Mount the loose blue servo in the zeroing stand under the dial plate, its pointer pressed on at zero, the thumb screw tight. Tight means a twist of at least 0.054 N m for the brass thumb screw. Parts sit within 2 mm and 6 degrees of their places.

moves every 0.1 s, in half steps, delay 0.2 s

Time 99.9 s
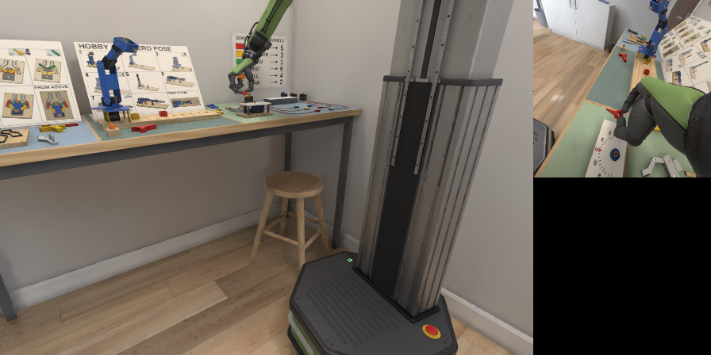C521 R475520536517596480415504448003t518533607i519557607m506545563r490543556e525414554

R532516533512484508500t500503499i500497500
R515532510518500507500
R503526497513506506500t500502502i500498502m500498512r500497510
R500512497t500502502
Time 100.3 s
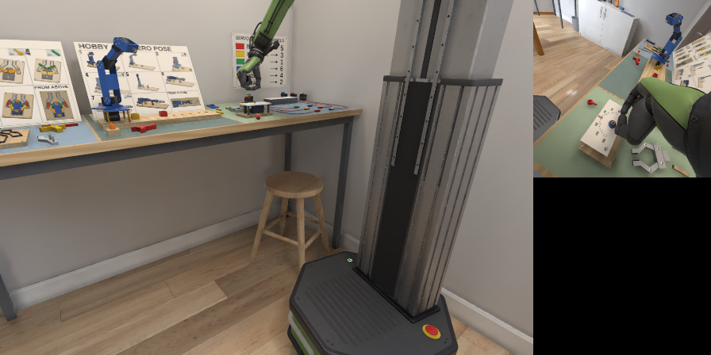C521 R483520545516598486426503433000t518537605i519552606m506545563r490543556e526413555

Rt500503501
Rt500505500
Rt500501499i500498499
Rt500502498i500497498m500500498r500501498
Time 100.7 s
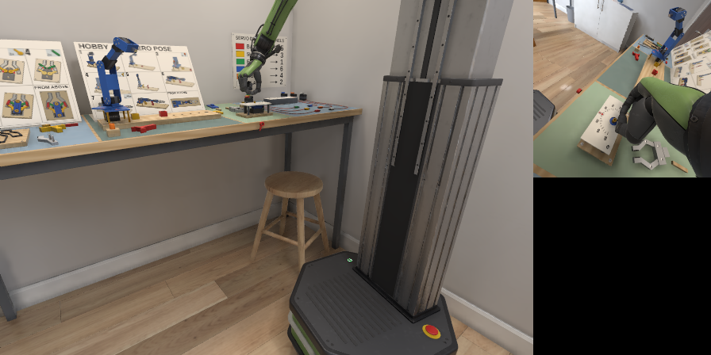C521 R483523545514599490424504435000t518539607i519552608m506543574r490540566e528414555

Rm500500497r500500497
Rm500500497r500500497
Rt500502499m500500497r500500497
Rm500500497
